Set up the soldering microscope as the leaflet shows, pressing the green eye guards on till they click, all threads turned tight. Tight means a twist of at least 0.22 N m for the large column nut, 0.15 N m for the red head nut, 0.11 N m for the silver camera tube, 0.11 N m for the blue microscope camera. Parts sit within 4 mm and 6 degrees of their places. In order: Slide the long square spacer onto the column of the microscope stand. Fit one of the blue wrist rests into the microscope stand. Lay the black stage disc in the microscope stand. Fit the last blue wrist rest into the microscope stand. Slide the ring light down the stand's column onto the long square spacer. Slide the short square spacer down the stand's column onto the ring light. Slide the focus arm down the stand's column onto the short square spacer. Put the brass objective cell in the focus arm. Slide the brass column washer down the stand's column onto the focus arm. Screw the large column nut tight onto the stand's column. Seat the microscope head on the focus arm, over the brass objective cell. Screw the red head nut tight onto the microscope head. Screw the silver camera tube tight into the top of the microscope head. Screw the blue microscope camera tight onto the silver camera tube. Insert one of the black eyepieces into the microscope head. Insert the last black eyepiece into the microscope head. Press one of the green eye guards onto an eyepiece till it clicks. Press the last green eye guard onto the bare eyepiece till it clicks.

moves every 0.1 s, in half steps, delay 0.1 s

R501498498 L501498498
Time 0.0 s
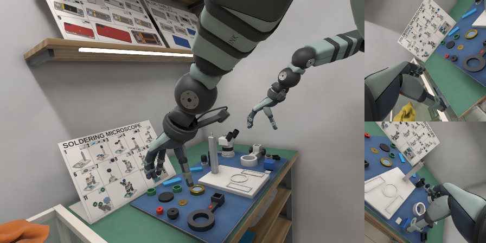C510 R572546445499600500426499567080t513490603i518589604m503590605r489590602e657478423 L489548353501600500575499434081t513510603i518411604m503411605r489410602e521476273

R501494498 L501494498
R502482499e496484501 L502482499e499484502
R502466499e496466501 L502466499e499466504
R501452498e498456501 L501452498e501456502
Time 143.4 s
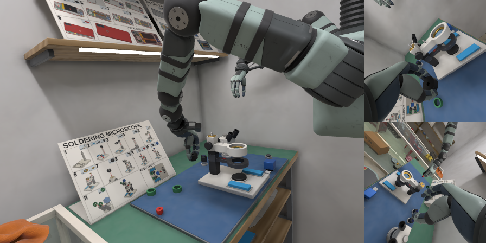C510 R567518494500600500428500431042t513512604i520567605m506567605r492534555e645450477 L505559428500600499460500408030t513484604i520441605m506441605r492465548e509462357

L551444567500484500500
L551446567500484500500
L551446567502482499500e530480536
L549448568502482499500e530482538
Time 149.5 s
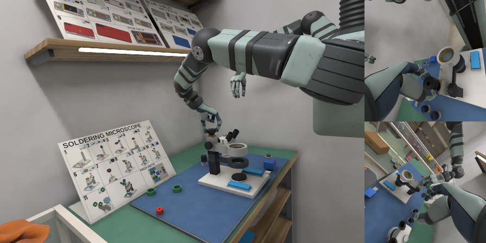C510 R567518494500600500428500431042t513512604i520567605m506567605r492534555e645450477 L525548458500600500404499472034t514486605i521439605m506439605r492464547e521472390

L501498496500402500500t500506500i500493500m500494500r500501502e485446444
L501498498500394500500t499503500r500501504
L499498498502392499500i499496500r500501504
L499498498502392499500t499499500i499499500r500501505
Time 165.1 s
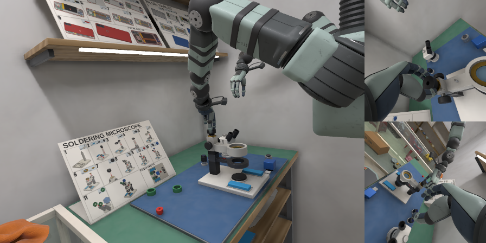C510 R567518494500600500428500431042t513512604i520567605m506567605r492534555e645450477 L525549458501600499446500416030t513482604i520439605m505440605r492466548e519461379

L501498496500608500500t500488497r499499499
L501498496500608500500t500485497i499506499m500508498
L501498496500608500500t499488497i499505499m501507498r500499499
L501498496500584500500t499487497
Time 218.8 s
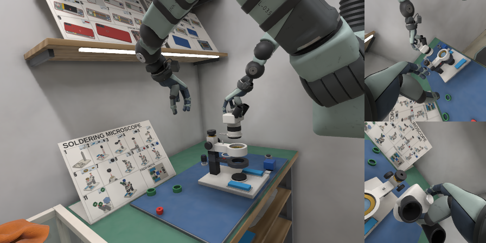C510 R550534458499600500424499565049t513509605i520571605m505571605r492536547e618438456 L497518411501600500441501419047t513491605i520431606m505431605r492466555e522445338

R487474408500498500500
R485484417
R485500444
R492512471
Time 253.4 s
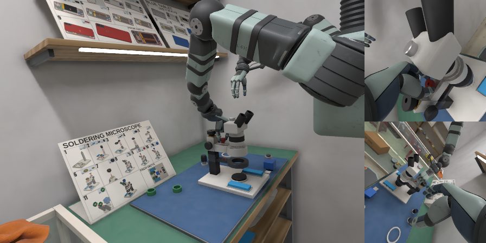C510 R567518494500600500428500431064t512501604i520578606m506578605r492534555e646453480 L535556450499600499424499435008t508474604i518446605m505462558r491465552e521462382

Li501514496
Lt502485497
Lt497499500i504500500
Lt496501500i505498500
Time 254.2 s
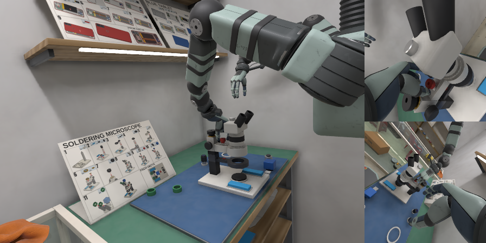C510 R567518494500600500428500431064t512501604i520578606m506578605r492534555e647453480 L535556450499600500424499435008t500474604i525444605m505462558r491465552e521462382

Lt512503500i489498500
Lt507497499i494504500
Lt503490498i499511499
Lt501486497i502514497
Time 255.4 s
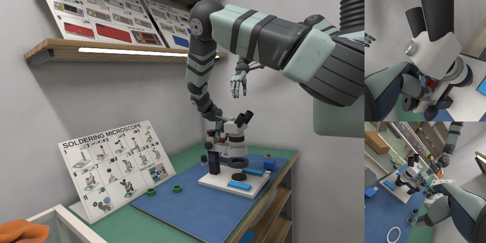C510 R567518494500600500428500431064t512501604i520578606m506578605r492534555e647453480 L535556449499600499424499435006t506473605i519447605m505462558r491465552e521462382

Li500513496
Lt496497500i503502500
Lt495500500i504499500
Lt495501500i504498500
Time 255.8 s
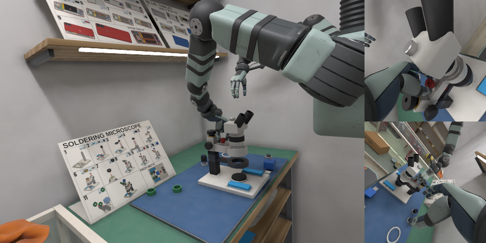C510 R567518494500600500428500431064t512501604i520578606m506578605r492534555e646453480 L535556450499600500424499435004t500472605i524448605m505462558r491465552e521462382

Lt500503500i501496500
Lt507506500i494493500
Lt513507500i488493500
Lt514506499i488496500
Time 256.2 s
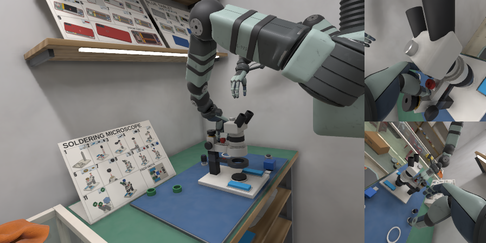C510 R567518494500600500428500431064t512501604i520578606m506578605r492534555e647453480 L535556450499600500424499435010t503475605i522443605m505462558r491465552e521462382

Lt509500499i492501500
Lt504493498i498508499
Lt501487497i501513497
Lt498487497i502513497
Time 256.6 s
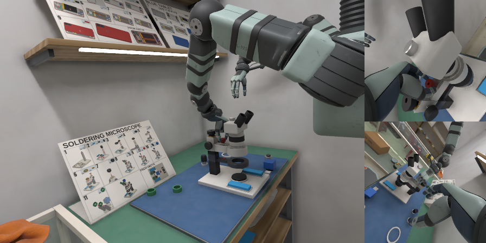C510 R567518494500600500428500431064t512501604i520578606m506578605r492534555e647453480 L535556450499600499424499435010t514476604i513444605m505462558r491465552e521462382

hold
Lt497488497i502512497
Li503512496
Lt497487497
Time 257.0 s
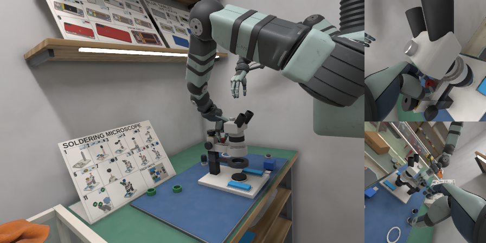C510 R567518494500600500428500431064t512501604i520578606m506578605r492534555e647453480 L535556450499600499424499435009t511475604i513445605m505462558r491465552e521462382

Lt497486497i504513496
Lt498485497
Lt499484497i503513496
Li501513496
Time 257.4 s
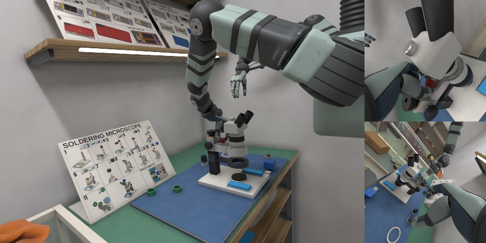C510 R567518494500600500428500431064t512501604i520578606m506578605r492534555e646453480 L535556449499600499424499435006t506473604i519447605m505462558r491465552e521462382

Lt496496500i503503500
Lt496499500i504500500
Lt495501500i504498500
L501500498t498502500i502497500
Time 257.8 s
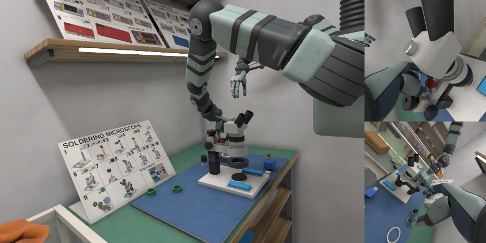C510 R567518494500600500428500431064t512501604i520578606m506578605r492534555e646453480 L535556450499600500424499435004t500472605i525449605m505462558r491465552e521462382

Lt504505499i496494500
Lt511507500i490493500
Lt514506500i486494500
Lt511502500i490499500
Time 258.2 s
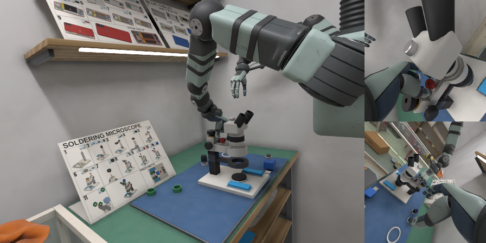C510 R567518494500600500428500431064t512501604i520578606m506578605r492534555e647453480 L535556450499600500424499435013t506477605i519442605m505462558r491465552e521462382

Lt506495499i496505500
Lt502489497i500512498
Lt501486497i502514497
Lt498488497i502512497
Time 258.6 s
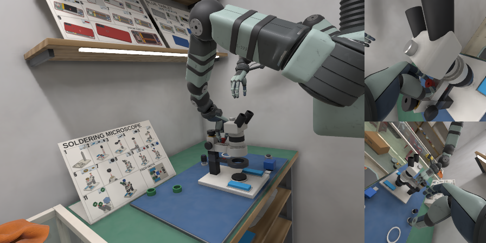C510 R567518494500600500428500431064t512501604i520578606m506578605r492534555e647453480 L535557450499600499424499435009t513475604i513445605m505462558r491465552e521462382

hold
Lt498488497i503512497
Lt497487497
Lt497486497i504512496
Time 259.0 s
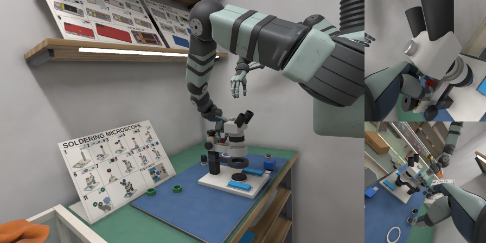C510 R567518494500600500428500431064t512501604i520578606m506578605r492534555e647453480 L535556450499600500424499435009t511475604i515446605m505462558r491465552e521462382

Lt497485497i503513496
Lt498484497i503513496
Lt500484497i502513496
Li500513496
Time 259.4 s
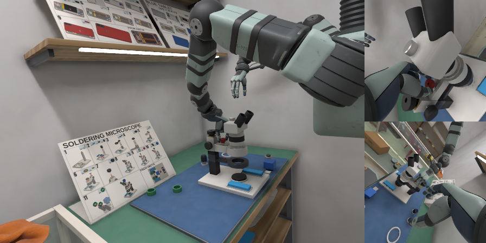C510 R567518494500600500428500431064t512501604i520578606m506578605r492534555e646453480 L535556450499600499424499435004t503472605i523449605m505462558r491465552e521462382

Lt497498500i503501500
Lt495501500i504498500
Lt496501500i503497500
Lt501504499i499495500
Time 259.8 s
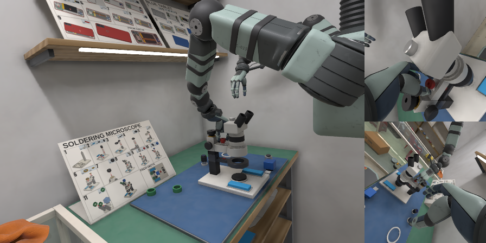C510 R567518494500600500428500431064t512501604i520578606m506578605r492534555e647453480 L535556450499600500424499435005t498473605i526447605m505462558r491465552e521462382

Lt508506500i492493500
Lt513507500i487494500
Lt513505500i488496500
Lt509498499i494502500
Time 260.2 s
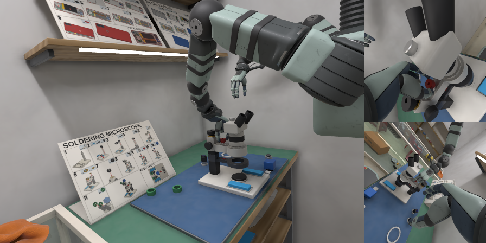C510 R567518494500600500428500431064t512501604i520578606m506578605r492534555e647453480 L535557450499600500424499435015t510479605i514440605m505462558r491465552e521462382

Lt504491498i499509499
Lt501486497i502514497
Lt498487497i502513497
hold
Lt497488497i502512497
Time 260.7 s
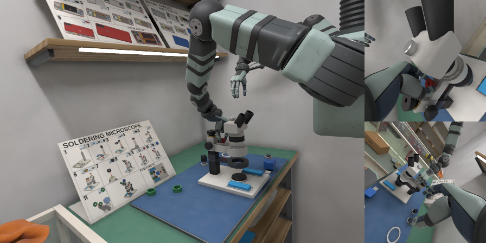C510 R567518494500600500428500431064t512501604i520578606m506578605r492534555e647453480 L535557450499600499424499435009t513475604i513445605m505462558r491465552e521462382

Lt497487497i503512497
Lt497486497i504512496
Lt497485497i504513496
Lt498484497i503513496
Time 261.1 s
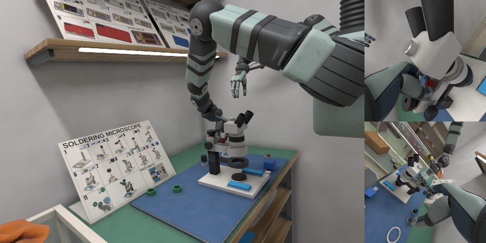C510 R567518494500600500428500431064t512501604i520578606m506578605r492534555e647453480 L535556450499600499424499435008t509475605i517446605m505462558r491465552e521462382

Li501513496
Lt502484497i500513496
Lt497496499i503502500
Lt495499500i504499500
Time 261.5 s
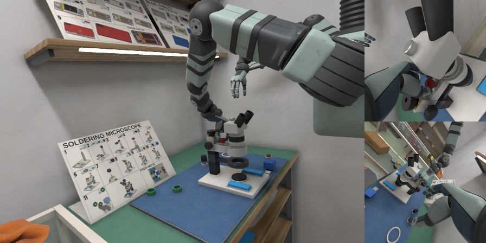C510 R567518494500600500428500431064t512501604i520578606m506578605r492534555e646453480 L535556450499600500424499435004t502472605i524449605m505462558r491465552e521462382

Lt495501500i504498500
Lt499502500i501496500
Lt506505500i495494500
Lt512507500i488493500
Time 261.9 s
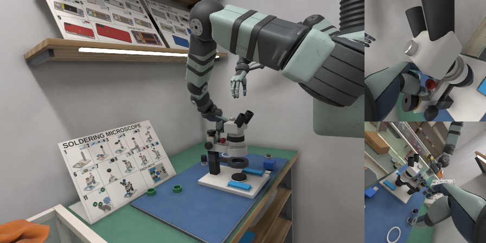C510 R567518494500600500428500431064t512501604i520578606m506578605r492534555e647453480 L535556450499600500424499435008t500474605i525445605m505462558r491465552e521462382

Lt514506499i487495500
Lt511501499i492500500
Lt505494498i497507499
Lt502488498i501513498
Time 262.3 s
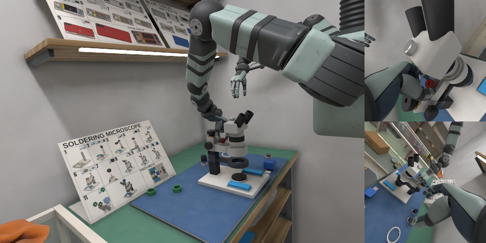C510 R567518494500600500428500431064t512501604i520578606m506578605r492534555e647453480 L535557450499600499424499435012t514477604i513443605m505462558r491465552e521462382

Lt501486497i502514497
Lt498488497
Lt497488497
Lt497487497i502512496
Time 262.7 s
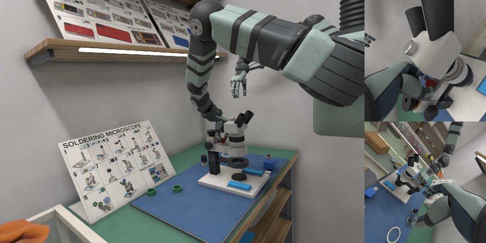C510 R567518494500600500428500431064t512501604i520578606m506578605r492534555e647453480 L535556450499600499424499435009t512476604i514445605m505462558r491465552e521462382

Lt497486497i503512496
Lt497485497i504512496
Li504513497
Lt499484497
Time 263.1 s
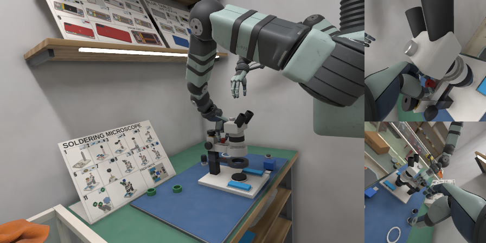C510 R567518494500600500428500431064t512501604i520578606m506578605r492534555e646453480 L535556450499600499424499435007t506474605i520447606m505462558r491465552e521462382

Lt500484497i500513496
Li499513496
Lt496497499i504501499
Lt495500500i505498500
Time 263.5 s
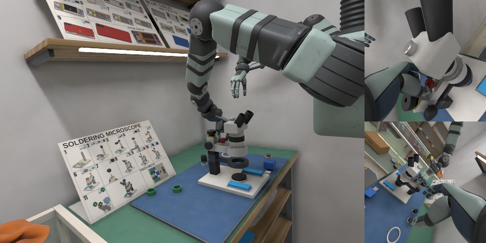C510 R567518494500600500428500431064t512501604i520578606m506578605r492534555e646453480 L535556449499600499424499435004t501472605i525449605m505462558r491465552e521462382

Lt496502500i503496500
Lt502504499i498494500
Lt509506500i491493500
Lt514506500i487494500
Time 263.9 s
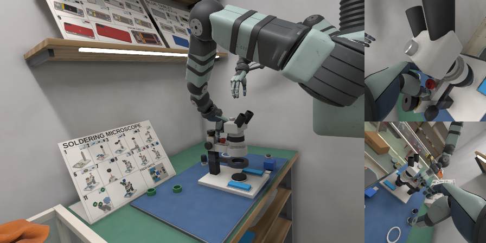C510 R567518494500600500428500431064t512501604i520578606m506578605r492534555e647453480 L535557450499600500424499435010t502475604i523443605m505462558r491465552e521462382

Lt512503500i489498500
Lt508497499i495504500
Lt503490498i499510499
Lt501486497i501514497
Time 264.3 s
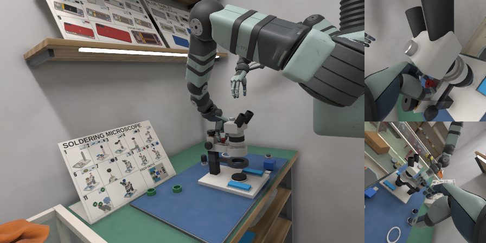C510 R567518494500600500428500431064t512501604i520578606m506578605r492534555e647453480 L535557450499600499424499435011t514477604i513444605m505462558r491465552e521462382

Lt498487497i502513497
Lt497488497
Li503512496
Lt497487496i503512496
Lt497486497i504513496
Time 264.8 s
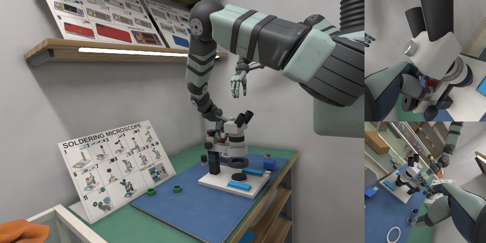C510 R567518494500600500428500431064t512501604i520578606m506578605r492534555e647453480 L535556450499600499424499435009t512476605i514445605m505462558r491465552e521462382

Lt497485497
Lt498484497i503513496
Lt499484497i501514496
hold
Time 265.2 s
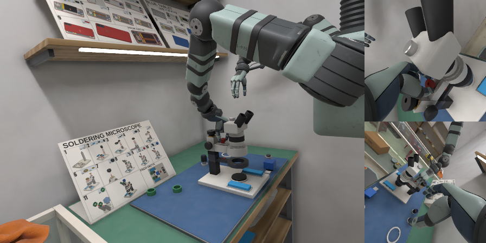C510 R567518494500600500428500431064t512501604i520578606m506578605r492534555e646453480 L535556449499600499424499435006t506474605i521447605m505462558r491465552e521462382

Lt495497500i502502500
Lt494500500i504499500
Li504498499
Lt500503499i500496500
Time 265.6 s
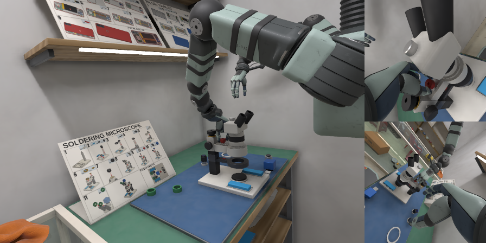C510 R567518494500600500428500431064t512501604i520578606m506578605r492534555e646453480 L535556450499600500424499435005t499473605i525448605m505462558r491465552e521462382

Lt507506499i494493500
L501500496t513507499i488493500
Lt514505500i488496500
Lt509500500i492501500
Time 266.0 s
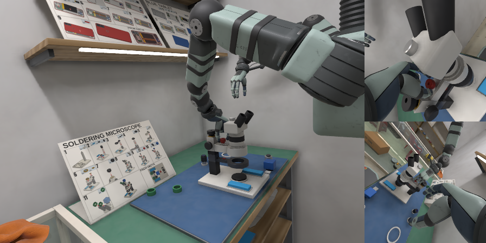C510 R567518494500600500428500431064t512501604i520578606m506578605r492534555e647453480 L535557450499600500424499435014t508478604i518441605m505462558r491465552e521462382

Lt504492499i498508499
Lt501487497i501513497
Lt498487497i502513497
hold
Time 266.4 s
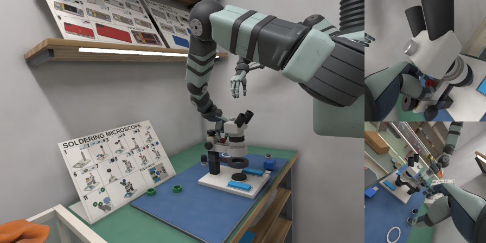C510 R567518494500600500428500431064t512501604i520578606m506578605r492534555e647453480 L535557450499600499424499435010t514476604i513444605m505462558r491465552e521462382

Lt497488497i502512497
Lt497487497i503512497
Lt497486496i504513496
Lt498485496i504513496
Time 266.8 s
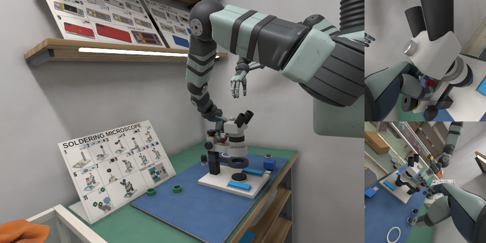C510 R567518494500600500428500431064t512501604i520578606m506578605r492534555e647453480 L535557450499600499424499435009t509475604i516445605m505462558r491465552e521462382

Lt499485497i503513496
Lt499485497i501513496
Lt501485498i500513497
Lt497496500i503502500
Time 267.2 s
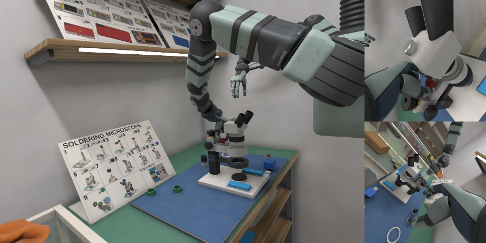C510 R567518494500600500428500431064t512501604i520578606m506578605r492534555e646453480 L535557449499600499424499435004t503472604i522449605m505462558r491465552e521462382

Lt496499500i503500500
Lt495501500i504498500
Lt498502500i502497500
Lt504505500i497494500
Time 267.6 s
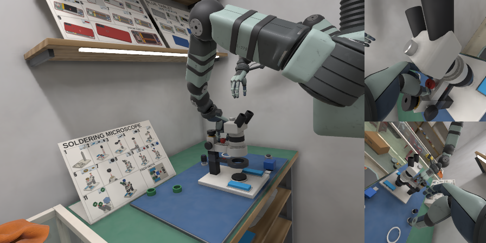C510 R567518494500600500428500431064t512501604i520578606m506578605r492534555e646453480 L535557450499600500424499435006t498473605i526447605m505462558r491465552e521462382

Lt511506500i490493500
Lt514506499i486494500
Lt511502499i490499500
Lt506495498i496505499
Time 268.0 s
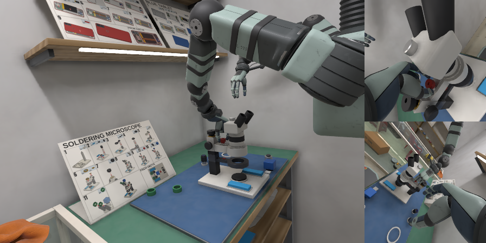C510 R567518494500600500428500431064t512501604i520578606m506578605r492534555e647453480 L535557450499600500424499435015t510478605i515440605m505462558r491465552e521462382

Lt502489498i500512498
Lt501486497i502514497
Lt498488497
Li502512497
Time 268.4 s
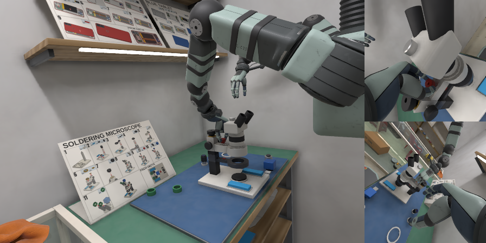C510 R567518494500600500428500431064t512501604i520578606m506578605r492534555e647453480 L535557450499600500424499435009t513475604i513445605m505462558r491465552e521462382

Lt497488497i503512497
Lt497487497i504512496
Lt497486497
Lt498485497i503513496
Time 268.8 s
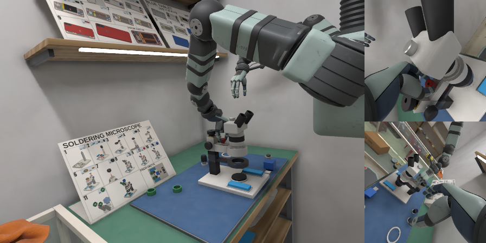C510 R567518494500600500428500431064t512501604i520578606m506578605r492534555e647453480 L535557450499600500424499435008t509475604i516446605m505462558r491465552e521462382

Lt499485497i502513496
Lt500484497
Li500513497
Lt496498500i503501500
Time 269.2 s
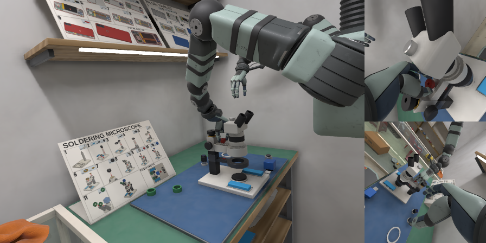C510 R567518494500600500428500431064t512501604i520578606m506578605r492534555e646453480 L535557449499600499424499435003t503472604i522449605m505462558r491465552e521462382

Lt495501500i505498500
Lt496502500i504497500
Lt501504500i499495500
Lt508506500i492493500
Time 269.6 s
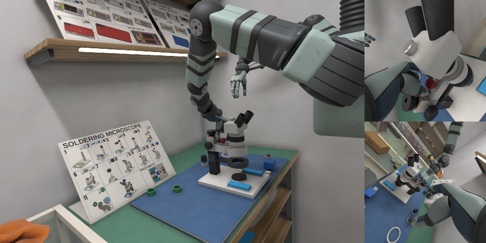C510 R567518494500600500428500431064t512501604i520578606m506578605r492534555e646453480 L535557450499600500424499435006t498473604i527447605m505462558r491465552e521462382

Lt514506500i487494500
Lt513505500i488496500
Lt509498499i494502500
Lt503491498i499509499
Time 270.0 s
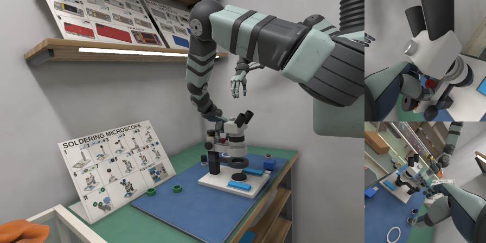C510 R567518494500600500428500431064t512501604i520578606m506578605r492534555e647453480 L535557450499600500424499435014t513478605i512441605m505462558r491465552e521462382

Lt501486497i502514497
Lt498487497i502513497
hold
Lt497488497
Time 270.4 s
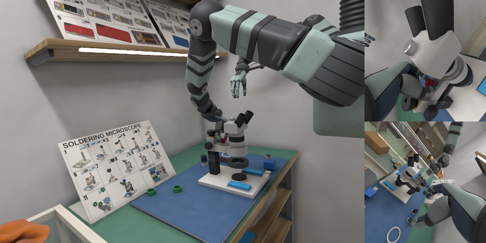C510 R567518494500600500428500431064t512501604i520578606m506578605r492534555e647453480 L535557450499600499424499435009t513475604i513445605m505462558r491465552e521462382

Li503512497
Lt497486497i504512496
Lt497485497i504513496
Lt498485497i503513496
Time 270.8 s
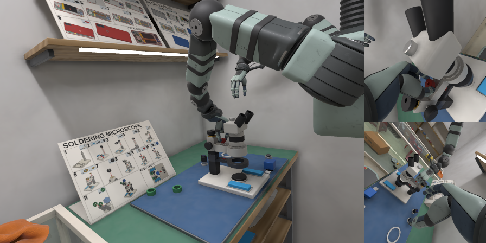C510 R567518494500600500428500431064t512501604i520578606m506578605r492534555e647453480 L535557450499600499424499435008t508475605i518446605m505462558r491465552e521462382

Lt499484497i501513496
Li500513496
Lt496496500i503502500
Lt495499500i504499500
